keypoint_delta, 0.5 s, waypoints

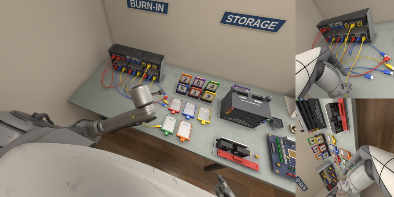R 275 547 10, -43 -32 85, 22 87 44, 9, tips 16 33 135, 16 68 135, 7 47 80, -11 44 71. L -17 581 391, 17 98 3, 38 -4 -92, 11, tips 15 -31 134, 16 -69 135, 7 -47 80, -11 -43 71. Base. Head 22 55. Camera 746, 0 82 57, 100 0 0

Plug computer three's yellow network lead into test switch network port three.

R500500500502504501500496497t500500499i500500500m500500500r500500500 L560544419488503498503501493t500500500i500501500m500500500r500499500 B500500500
